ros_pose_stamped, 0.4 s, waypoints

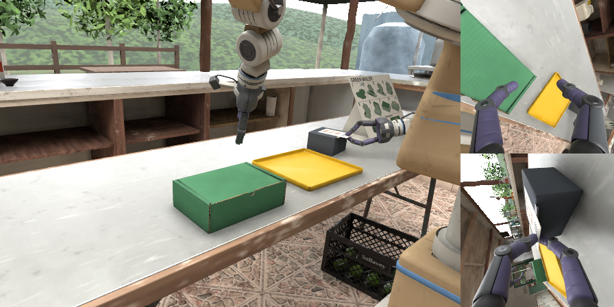R 528 -423 878, 72 65 -25, -29 -5 -96, 0, tips 0 -6 146, 0 7 146. L 491 143 990, 50 -27 -83, 62 -56 55, 66, tips 0 42 147, 0 -41 147. Base. Camera -102 648 1183, 74 -59 -32, -62 -79 4
right_pose: {position: {x: 0.5275, y: -0.4233, z: 0.8777}, orientation: {x: -0.697, y: 0.376, z: -0.204, w: 0.575}}
right_gripper: {position: 0.0000}
right_thumb: {thumb_x: 0.0000, thumb_y: -0.0058, thumb_z: 0.1455}
right_index: {index_x: 0.0000, index_y: 0.0065, index_z: 0.1461}
left_pose: {position: {x: 0.4909, y: 0.1431, z: 0.9895}, orientation: {x: 0.866, y: 0.404, z: 0.177, w: 0.236}}
left_gripper: {position: 0.0663}
left_thumb: {thumb_x: 0.0000, thumb_y: 0.0419, thumb_z: 0.1466}
left_index: {index_x: 0.0000, index_y: -0.0411, index_z: 0.1468}
base: {forward: 0.0000, left: 0.0000, turn_left: 0.000}

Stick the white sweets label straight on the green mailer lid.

right_pose: {position: {x: 0.5116, y: -0.4269, z: 0.8837}, orientation: {x: -0.697, y: 0.377, z: -0.204, w: 0.575}}
right_thumb: {thumb_x: 0.0000, thumb_y: 0.0046, thumb_z: 0.1407}
right_index: {index_x: 0.0000, index_y: -0.0084, index_z: 0.1392}
left_pose: {position: {x: 0.4910, y: 0.1430, z: 0.9895}, orientation: {x: 0.866, y: 0.405, z: 0.177, w: 0.235}}
left_gripper: {position: 0.0668}
left_thumb: {thumb_x: 0.0000, thumb_y: 0.0417, thumb_z: 0.1465}
left_index: {index_x: 0.0000, index_y: -0.0413, index_z: 0.1468}
base: {forward: 0.0000, left: -0.0001, turn_left: 0.000}
